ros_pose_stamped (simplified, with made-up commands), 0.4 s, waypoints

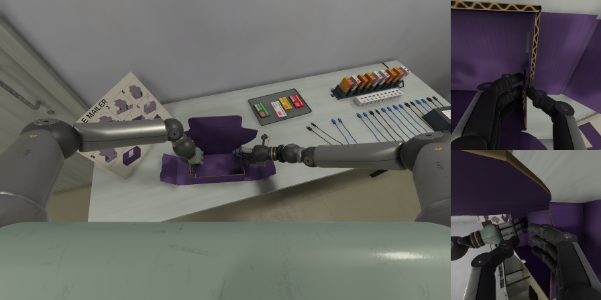R 499 -53 103, 21 89 -41, 6 -43 -90, 20, tips 0 -20 145, 23 13 145, 0 18 146, -23 16 146. L 497 148 44, 25 1 -97, -3 100 0, 1, tips 0 9 142, 23 -13 147, 0 -10 147, -23 -7 145. Base. Head 0 60. Camera 119 0 801, 50 0 -87, 0 -100 0
right_pose: {position: {x: 0.4986, y: -0.0526, z: 0.1027}, orientation: {x: -0.838, y: 0.032, z: -0.104, w: 0.534}}
right_gripper: {position: 0.0201}
right_thumb: {thumb_x: 0.0000, thumb_y: -0.0199, thumb_z: 0.1447}
right_index: {index_x: 0.0230, index_y: 0.0127, index_z: 0.1451}
right_middle: {middle_x: 0.0000, middle_y: 0.0180, middle_z: 0.1465}
right_ring: {ring_x: -0.0230, ring_y: 0.0165, ring_z: 0.1460}
left_pose: {position: {x: 0.4967, y: 0.1477, z: 0.0440}, orientation: {x: -0.017, y: 0.992, z: 0.004, w: 0.128}}
left_gripper: {position: 0.0009}
left_thumb: {thumb_x: 0.0000, thumb_y: 0.0086, thumb_z: 0.1425}
left_index: {index_x: 0.0230, index_y: -0.0128, index_z: 0.1474}
left_middle: {middle_x: 0.0000, middle_y: -0.0100, middle_z: 0.1466}
left_ring: {ring_x: -0.0230, ring_y: -0.0074, ring_z: 0.1451}
base: {forward: 0.0000, left: 0.0000, turn_left: 0.000}
head: {pan: 0.000, tilt: 1.048}

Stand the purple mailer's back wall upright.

right_pose: {position: {x: 0.4971, y: -0.0537, z: 0.0931}, orientation: {x: -0.839, y: 0.037, z: -0.104, w: 0.533}}
right_gripper: {position: 0.0202}
right_thumb: {thumb_x: 0.0000, thumb_y: -0.0205, thumb_z: 0.1445}
right_index: {index_x: 0.0230, index_y: 0.0314, index_z: 0.1492}
right_middle: {middle_x: 0.0000, middle_y: 0.0177, middle_z: 0.1470}
right_ring: {ring_x: -0.0230, ring_y: 0.0294, ring_z: 0.1485}
left_pose: {position: {x: 0.4967, y: 0.1477, z: 0.0940}, orientation: {x: -0.014, y: 0.992, z: 0.002, w: 0.124}}
left_gripper: {position: 0.0067}
left_thumb: {thumb_x: 0.0000, thumb_y: 0.0126, thumb_z: 0.1425}
left_index: {index_x: 0.0230, index_y: -0.0158, index_z: 0.1463}
left_middle: {middle_x: 0.0000, middle_y: -0.0129, middle_z: 0.1459}
left_ring: {ring_x: -0.0230, ring_y: -0.0124, ring_z: 0.1453}
base: {forward: 0.0000, left: 0.0006, turn_left: 0.000}
head: {pan: 0.003, tilt: 1.046}
